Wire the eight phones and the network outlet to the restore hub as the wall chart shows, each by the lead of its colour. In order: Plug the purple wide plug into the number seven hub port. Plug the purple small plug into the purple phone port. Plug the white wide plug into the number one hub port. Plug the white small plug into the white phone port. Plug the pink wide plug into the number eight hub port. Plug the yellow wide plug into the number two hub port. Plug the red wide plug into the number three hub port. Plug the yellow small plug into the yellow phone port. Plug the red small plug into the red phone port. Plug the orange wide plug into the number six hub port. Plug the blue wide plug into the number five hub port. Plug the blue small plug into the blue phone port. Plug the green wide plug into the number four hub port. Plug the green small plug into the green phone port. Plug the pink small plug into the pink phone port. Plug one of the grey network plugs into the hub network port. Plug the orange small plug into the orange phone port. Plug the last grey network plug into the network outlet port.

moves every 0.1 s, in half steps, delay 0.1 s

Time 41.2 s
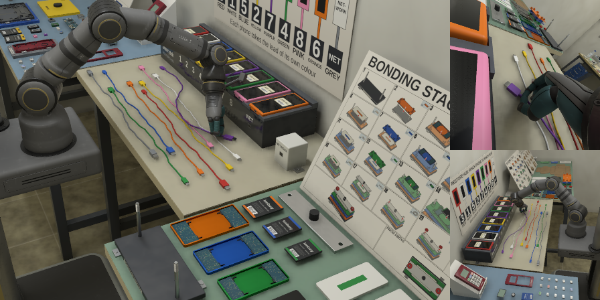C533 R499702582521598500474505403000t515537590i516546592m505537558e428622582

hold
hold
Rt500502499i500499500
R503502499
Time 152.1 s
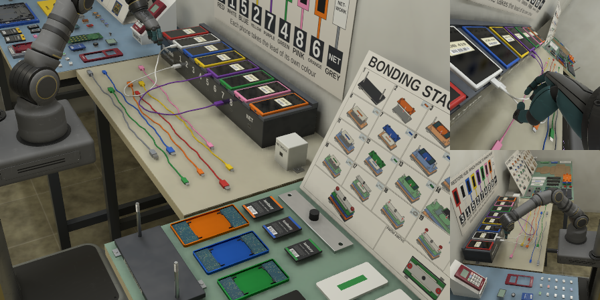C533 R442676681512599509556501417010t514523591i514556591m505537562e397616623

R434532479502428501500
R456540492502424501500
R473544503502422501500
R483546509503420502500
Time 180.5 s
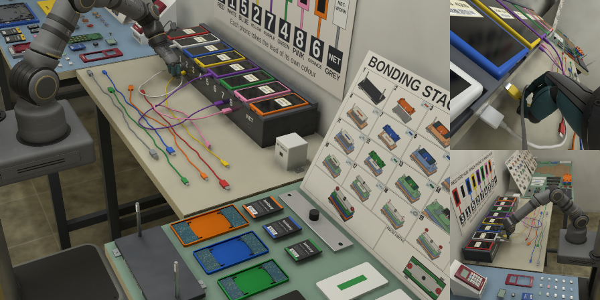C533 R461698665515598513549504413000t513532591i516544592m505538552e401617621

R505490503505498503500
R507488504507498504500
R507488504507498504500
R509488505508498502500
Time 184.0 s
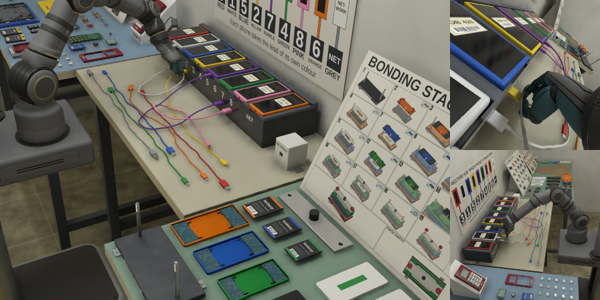C533 R463696667518597517549506413000t510533590i515545593m505538552e401617621

R522500514
R516500509
R508500502
R505500498
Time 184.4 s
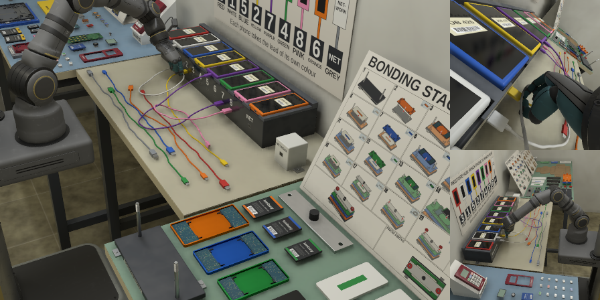C533 R463696667518597517549506413000t510533590i515545593m505538552e401618622

R504500497
hold
hold
hold
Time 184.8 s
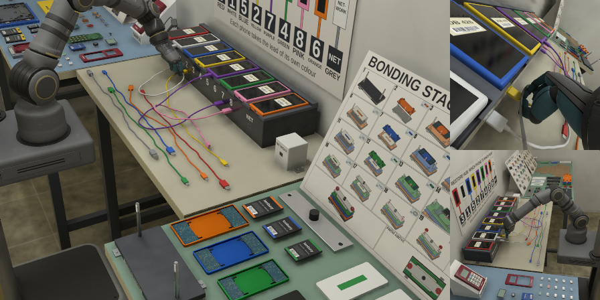C533 R463696666518597517549506413000t510533590i516545593m505538552e400616621

R504500500t507519487i504482484m500500501
R503500499t505508494i502492492m500500502
Rt504495499i499506497m500499506
R501496498t504490501i499511499m500498507
R495484497t503488502i498512500m500499507
R484470491t501492501i498510501
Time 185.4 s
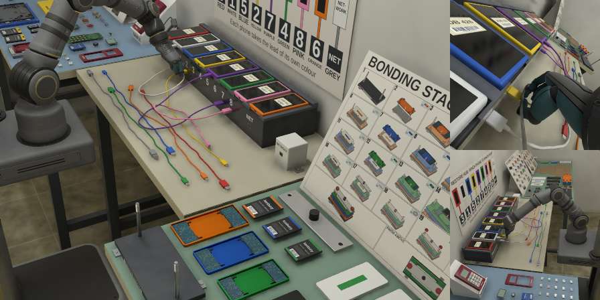C533 R463696666518597517550506413000t514530590i516549590m505536558e400616620

R467452482t500497500i498507500m500501503
R456442473i499503500
R454442472t500501499i500499499
R461452476t500507497i501492497m500500499
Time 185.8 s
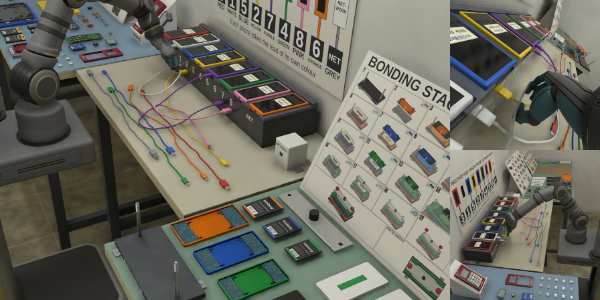C533 R458688663518597518550507414013t514522591i514560592m505537562e394610614

R475470484t501513494i502486494m500500497
Rt500499501i500500501m499500500
Rt500502500i500498500m500500499
Rt500493503i499506503m500500502
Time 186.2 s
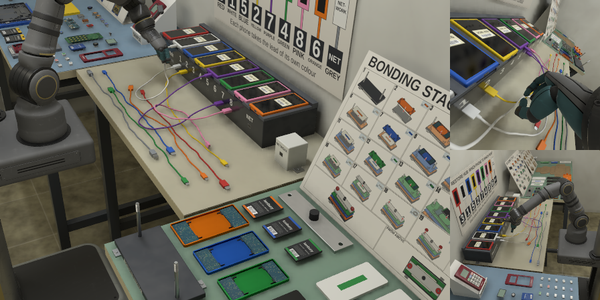C533 R453683661518597518550506414000t515530587i516550588m505537561e391608611

hold
hold
B500499500
Ri500500501 B500491500
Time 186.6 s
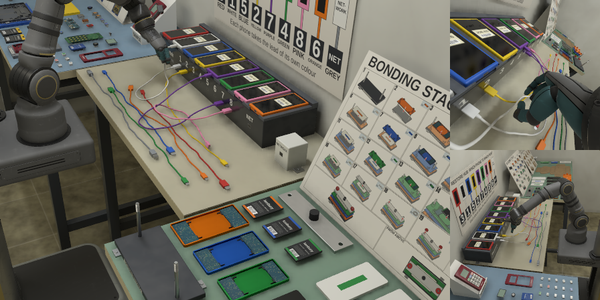C533 R453683661518597518550506413009t515524590i515556591m505536562e391608611

Rt500499500 B500476500
B500460500
B499450500
B499447500
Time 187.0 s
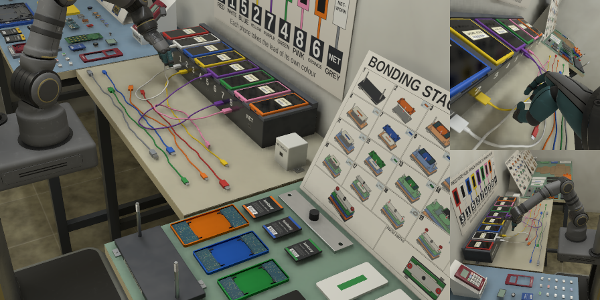C533 R457683653518597517550506413010t515523590i515556592m505536562e395608604

B499451500
B500463500
B500480500
hold
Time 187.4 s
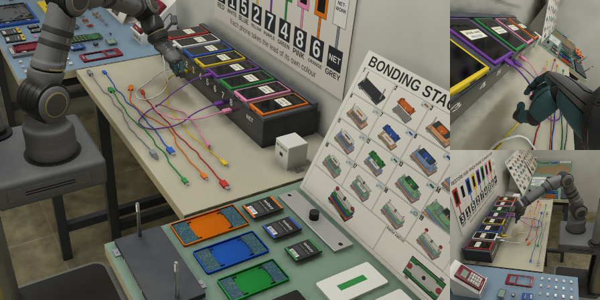C533 R467683635518597518550507413010t515523590i515556592m505536562e405608586

hold
hold
hold
R504500493500502500500
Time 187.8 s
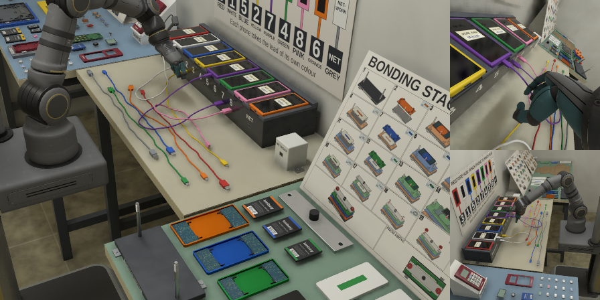C533 R467683635518597518550506413010t515523590i515556592m505536562e405608585

R511504467500514500500
R521508434500528500500
R530512400499542502500
R538514379499550502500
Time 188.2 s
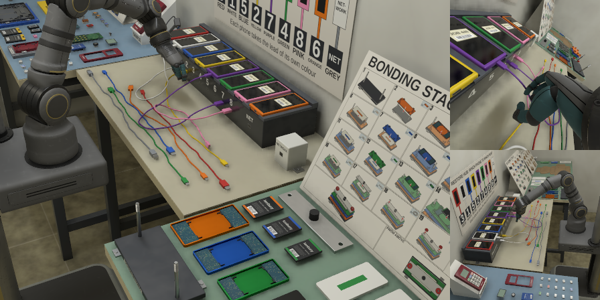C533 R469683630519597516544506410010t515523590i515556592m505536562e405608584

R539518368499556502500
R541518365499558502500
R540518367499558502500
R540516367499558502500
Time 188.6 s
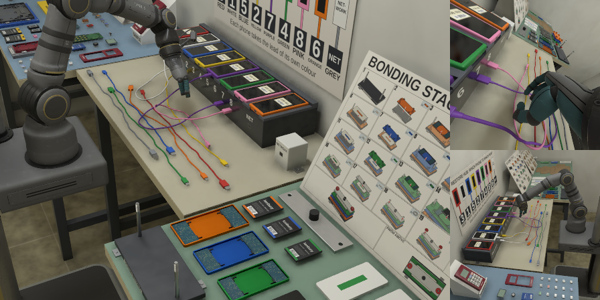C533 R475686609522597510514506401010t515523590i515556592m505536562e407607581

R540518367499558502500
R541518365499558502500
R543518366499556502500
R543518366499556502500
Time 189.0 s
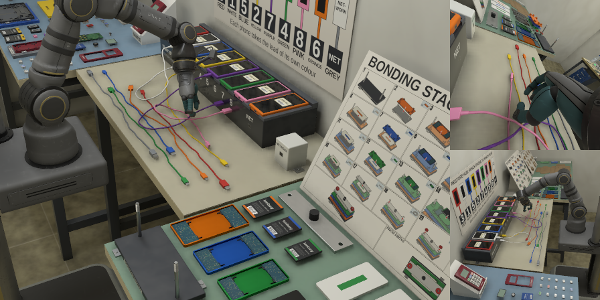C533 R482689586523597501480506402010t515523590i515556592m505536562e412608578

R543518366499556502500
R541518365500558500500
R541518365500558500500
R541516365500558500500
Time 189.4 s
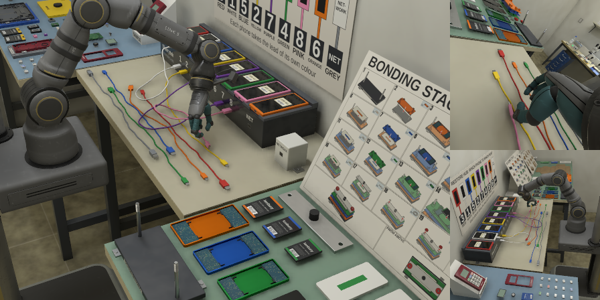C533 R490693560521598493445506417010t515523590i515556592m505536562e424614576

R542516368499556502500
R540516371499554502500e576562453
R533516390500546500500
R525512413500536500500
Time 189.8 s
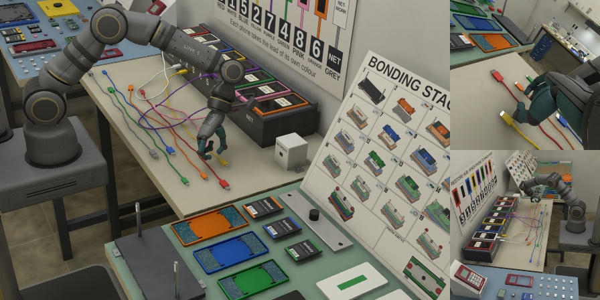C533 R497696537516598486420505440010t515523590i515556592m505536562e437624569

R518508448500522500500
R510502474500512500500
hold
R501498498
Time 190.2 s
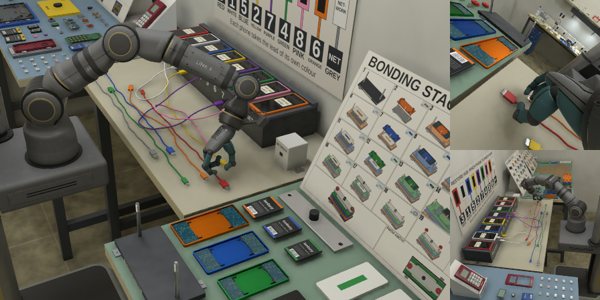C533 R500697528514598485413505451010t515523590i515556592m505536562e441629565

hold
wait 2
R499522502500502500500t500502501i500498500
R499540502t500504499i500496498m500500499
R499546502t500502500i500498500m500501500
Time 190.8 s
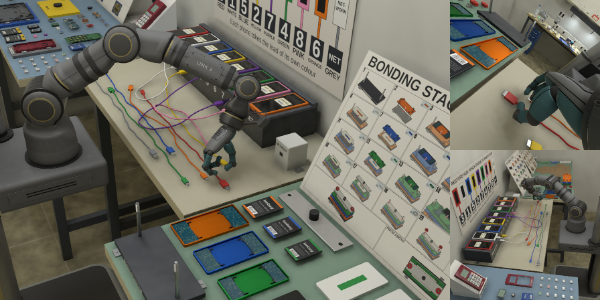C533 R500698528514598484413505451010t515523590i515555592m505536562e441629565

R499532502500502500500t500504498i501496498m500500499
R499520502t500499501i500501501m500500501
Rt500499501
R500504500t500498501
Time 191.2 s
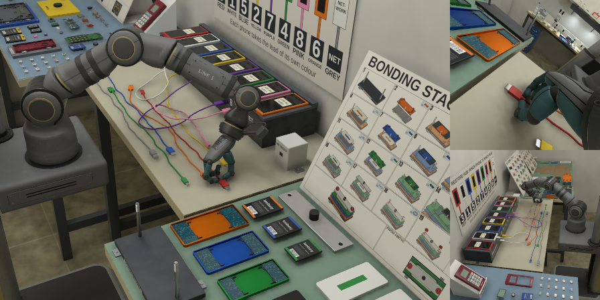C533 R500704528514598484412505453005t515526590i515552590m505537562e443631566

hold
R500504500
Ri499503502
Rt500498501i499504502
Rt500501501i500500502
Rt500504500i500497501
R500502500
Rt500504500i500496501
Rt500503500i500496501
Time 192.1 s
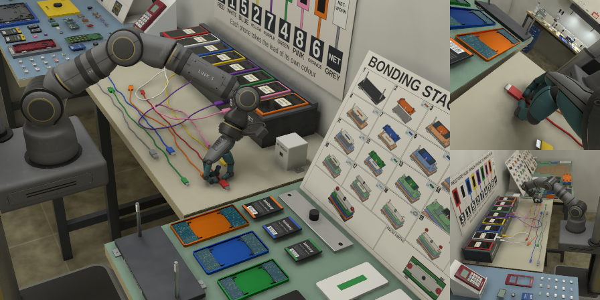C533 R500704528514598484412505453002t515529590i515550591m505537563e443631566

Ri501496500
Rt500503500i501495500
Rt500503500
Rt500502499i500497499m500500499
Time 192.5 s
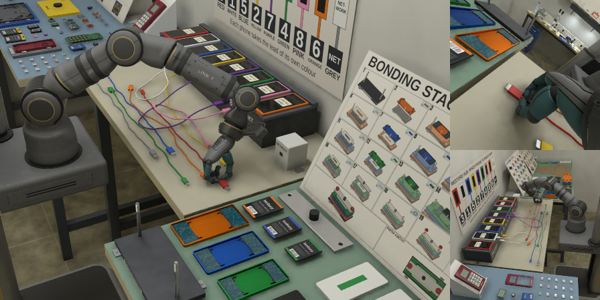C533 R500704528514598484412505453000t515531590i516546591m505537563e443631566

Rt501511494i502490494m500500498
Rt502518488i503484488m500500497
Rt503520487i504482487m500500497
Rm500500497
Rm500500497
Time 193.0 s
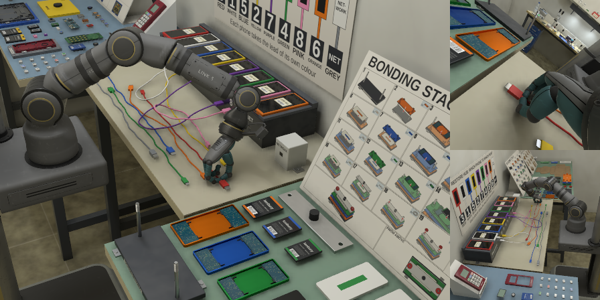C533 R500704528514598484412505453000t515533590i516545591m505537560e443631566

hold
R503498499m500500497
R502492501
R495474509
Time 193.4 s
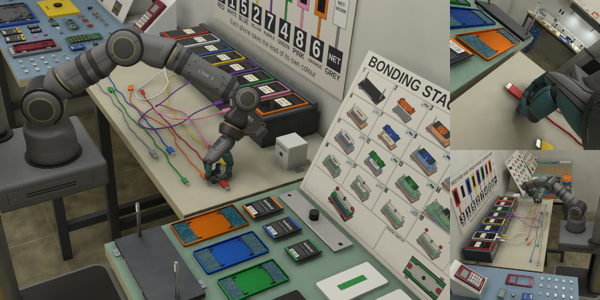C533 R500704528514598484412505453000t515533590i516545591m505537556e443631566

R487454523500498500500t502516490i503485490m500500498
R479434546500488500500t501512493i502488493m500500498
R475424566498476499500t501509495i502491495m500500498
R468422587497462501500m500501498
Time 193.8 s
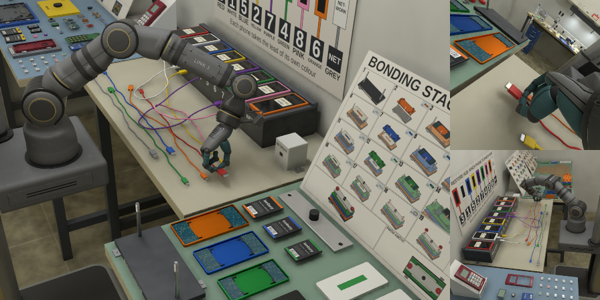C533 R497695535515598485415505448000t515533591i516545592m505537554e437624569

R461430602497454501500
R454448612499450502500t500507496i501494496m500501501
R448466618499448502500t500504498i501496498m500500503
R444482622499448502500m500499504
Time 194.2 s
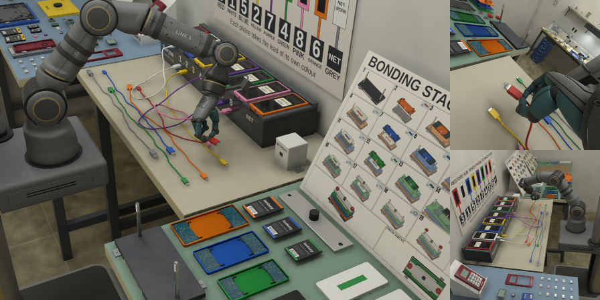C533 R491685550519598488430504428000t515532591i516545592m505538553e426615573

R443492624497448501500m500499504
R441498623497448501500m500499503
R442500621497448501500m500500503
R442500621499448502500
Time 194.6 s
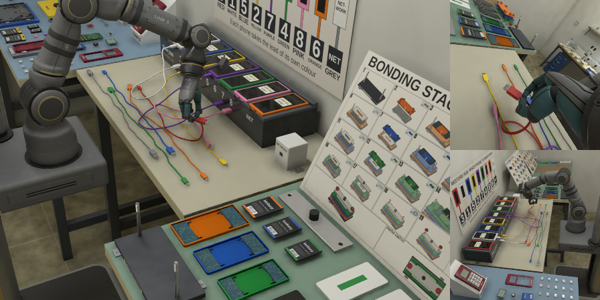C533 R480684574522597493459503409000t515532591i516545592m505536558e411607576

R442500621500446500500
R442498621500446500500
R442498621498448499500
R442498621498448499500
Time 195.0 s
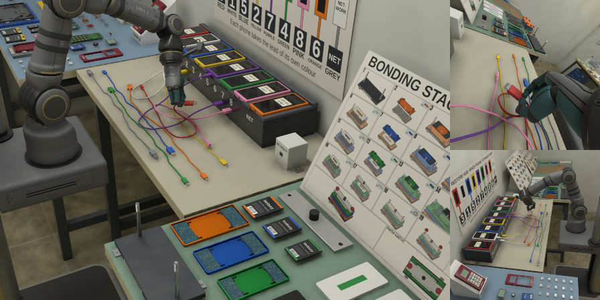C533 R469683595523597500490502401000t515532591i516545592m505537559e404605577

R442500621498448499500
R444502622500448500500
R445502623500448500500
R455508626500450500500
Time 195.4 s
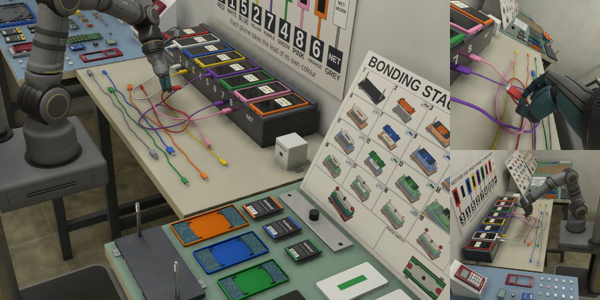C533 R459684616523597506521501402000t515532591i516545592m505537559e401605580

R466514627500454500500m500500499
R489528627500464500500e529532564
R510538622500472500500e539546574
R532548607500482500500
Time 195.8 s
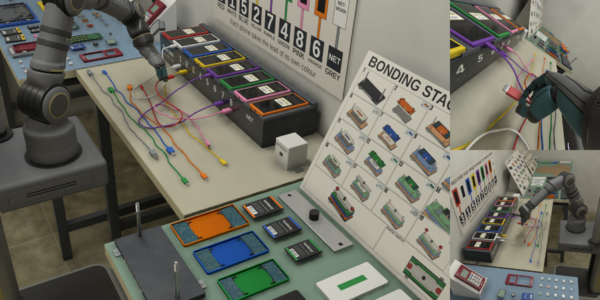C533 R456687638521597510543500410000t515532591i516545592m506537558e404610590

R544550589501488498500
R547542563t500505497
R544532540503496499500t500506497i501494497
R532520520i501495497
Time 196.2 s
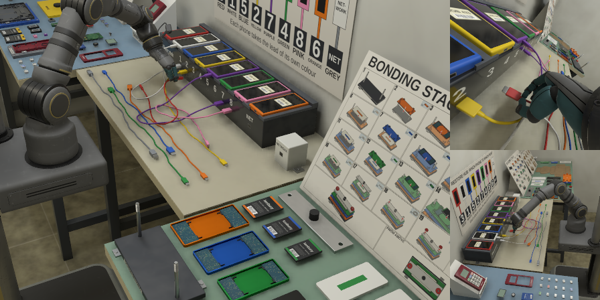C533 R461694651521597511548500412000t515532591i516545592m506537558e409618599

R520510509i501494497
Rt501507496
Ri501493496m500500498
Rt501508495
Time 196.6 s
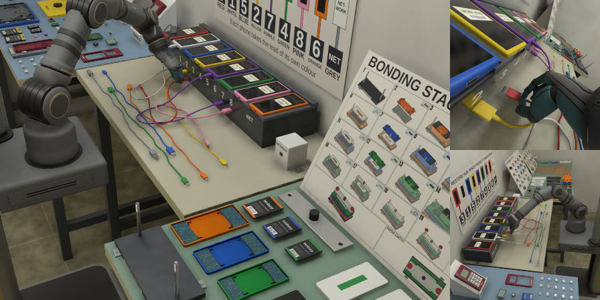C533 R465696653521597512548500413000t515532591i517545592m506537558e411621602

Rt501509495i501492495m500500498
Ri501491495m500500498
Rt501510494i500491494m500500498
R501500498
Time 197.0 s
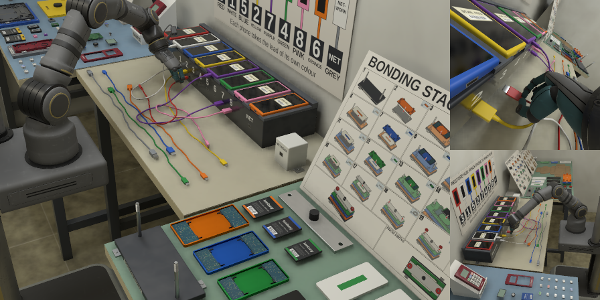C533 R465696653521597512548500413000t514532591i516544592m506537555e411621602

hold
Rt502511494m500501498
R501500498502502501500
R503500499509502505500
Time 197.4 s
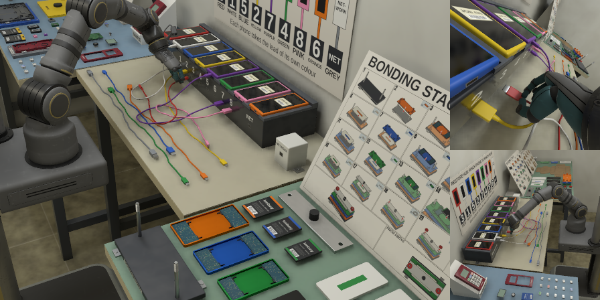C533 R465697653521597512548501412000t515532591i517545592m506538553e411621602

R505500498517504510500
R508498498526504515500
R508500498530504517500
R505500498524502514500
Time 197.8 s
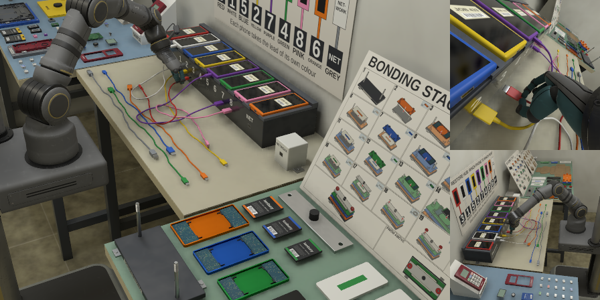C533 R465697653516596522546512412000t515532591i517545592m506538553e412619600

R504500500517502510500
R503500499512502507500
hold
hold
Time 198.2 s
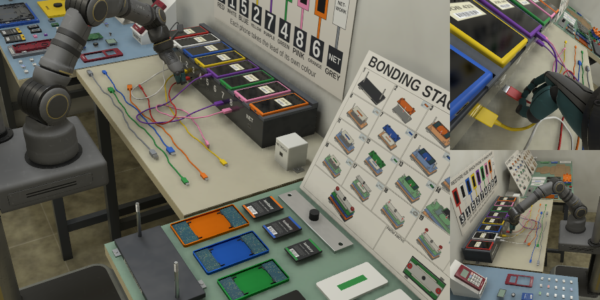C533 R466697653510594532544525414000t515532591i517545592m506538553e413617596

R501498498502500501500
hold
hold
hold
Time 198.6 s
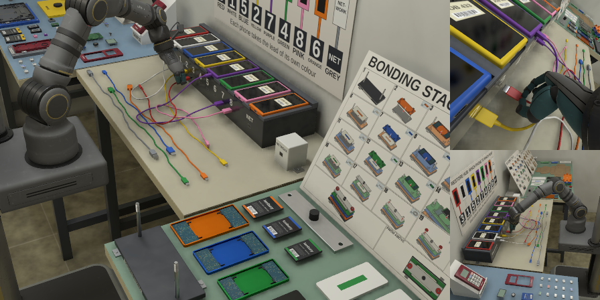C533 R466697653510594533544525414000t515532591i517545592m506538553e413617595

hold
hold
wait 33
R503500499503500504500
R506500501503502506500
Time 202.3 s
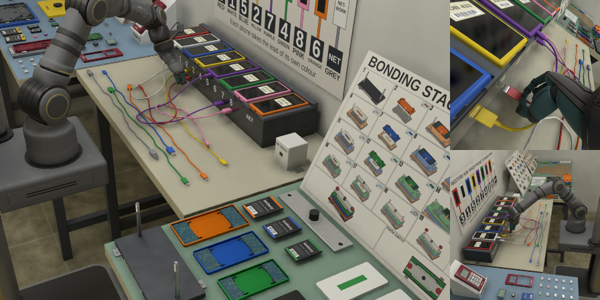C533 R466697653510594533544525414000t515532591i517545592m506538553e413617595

R510500503505502507500
R509498505
R509498505
R510498503
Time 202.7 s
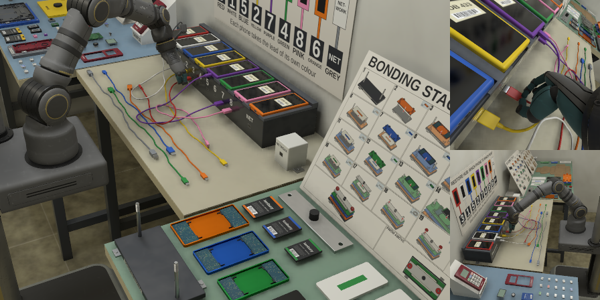C533 R467697654507594535542529414000t515532591i517545592m506538553e414617595

R508500502
hold
Rt502513492i502489493
Rt502515491i502487491
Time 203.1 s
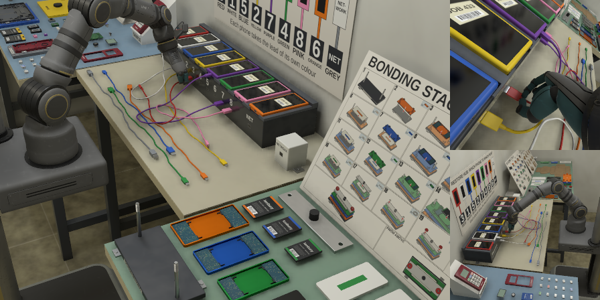C533 R468697654507594535542529414000t514532591i517545592m506538553e415618596

Rt503517489i503485489
R503498499t504519486i504483487
R503496502503494499500t504521485i504481485
R504492505505490498500
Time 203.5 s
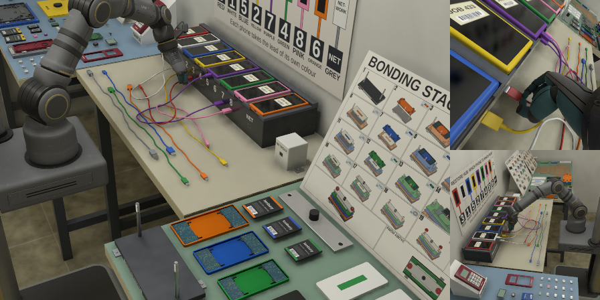C533 R468697655507594535542529414000t514532591i516545592m506538553e415618596

R508492507506486497500
R513494510506486497500
R515498510506490497500
R518498512
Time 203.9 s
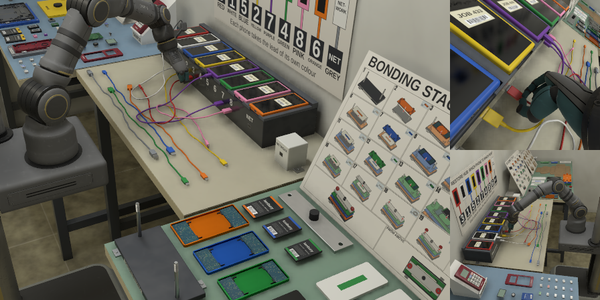C533 R468696655506593538548530418000t514533591i516545592m506538553e414617595

R517498514
R517496514
R517498514
hold
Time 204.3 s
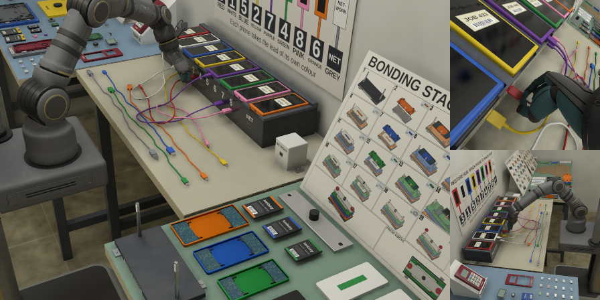C533 R469696656505592539550531419000t514533591i516545592m506538553e415617595

R511498509
R507498504
R504498500
R503498499
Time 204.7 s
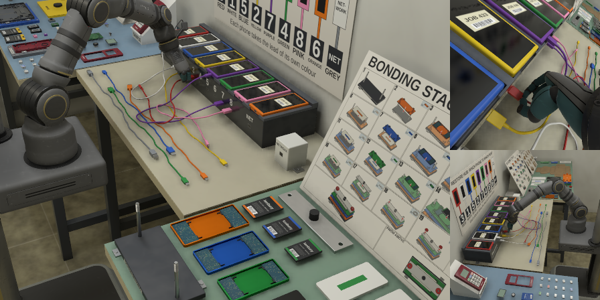C533 R469696656506592539550532419000t514533591i516545592m506538553e415617595

R503498499500498500500
hold
hold
hold
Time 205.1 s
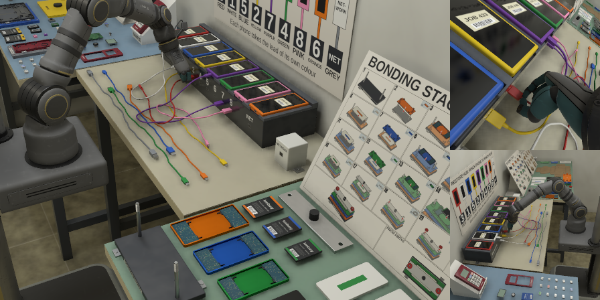C533 R469696656505592539550532419000t514533591i516545592m506538553e415617594

Rt503514490i503487490m500500502
Rt501501498i500500497m500500505
R503498499t501491500i499509499m500498507
Rt501489501i499511500m500499504
Rt501489500i499512500
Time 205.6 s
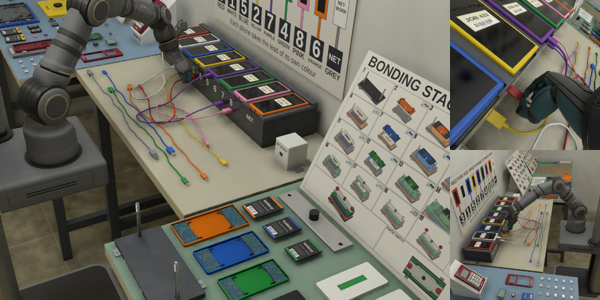C533 R469696656505592539550532420001t514529590i515549591m506536558e415617594

Rt500494500i499506501m500500504
Rt500499499i500501500
Rt500501500
Ri500498500
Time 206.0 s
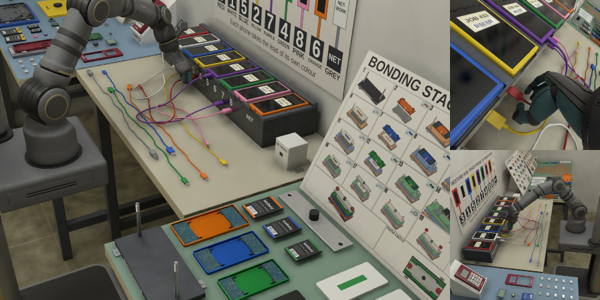C533 R469696656505592539550532420012t515522590i514557592m506536562e415616594

R497496498
R488482493
R478464481500502500500
R482448454498518499500
R493440423494534499500
